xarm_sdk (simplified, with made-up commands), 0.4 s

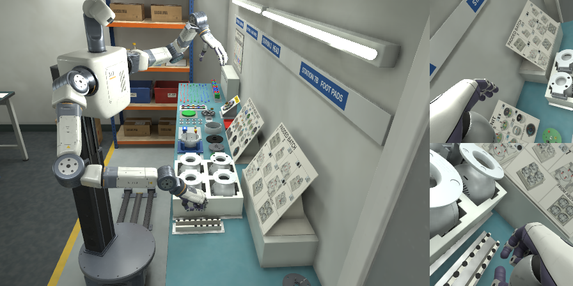R 581 -261 111, 5 3 -100, 87 49 6, 5, tips 17 33 106, 18 62 108, 7 44 75, -10 40 66, -22 39 59. L 470 342 572, 0 0 -100, -93 38 0, 96, tips 15 21 118, 21 -114 119, 4 -115 121, -13 -115 117, -28 -113 96. Base. Camera 858 -1173 929, -20 86 -47, 97 24 4
right.set_servo_cartesian([581.3, -260.7, 111.2, 176.7, -0.1, 119.4])
right.set_gripper_position(40)
right.move_thumb(17.2, 33.1, 106.1)
right.move_index(17.9, 61.6, 107.9)
right.move_middle(6.5, 43.7, 74.5)
right.move_ring(-9.7, 40.1, 65.9)
right.move_little(-21.6, 38.8, 59.2)
left.set_servo_cartesian([470.2, 342.5, 572.2, 180.0, -0.2, -112.0])
left.set_gripper_position(850)
left.move_thumb(15.0, 20.8, 117.9)
left.move_index(21.2, -114.5, 118.7)
left.move_middle(4.2, -115.1, 120.7)
left.move_ring(-12.7, -115.3, 116.6)
left.move_little(-28.0, -112.8, 96.2)
base.move(0.0, 0.0, 0.0)

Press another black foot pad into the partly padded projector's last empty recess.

right.set_servo_cartesian([580.9, -260.3, 52.3, 176.6, 0.1, 119.4])
right.set_gripper_position(39)
right.move_thumb(17.2, 33.0, 106.6)
right.move_index(17.7, 61.3, 108.0)
right.move_middle(5.7, 43.7, 74.4)
right.move_ring(-9.7, 40.1, 66.0)
right.move_little(-21.4, 38.8, 59.2)
left.set_servo_cartesian([470.4, 342.9, 571.9, 180.0, -0.3, -112.0])
left.move_thumb(15.1, 20.9, 117.9)
left.move_index(21.3, -115.2, 118.1)
left.move_middle(4.3, -116.0, 119.9)
left.move_ring(-12.6, -114.6, 117.0)
left.move_little(-28.0, -112.8, 96.3)
base.move(0.0, -0.1, 0.0)
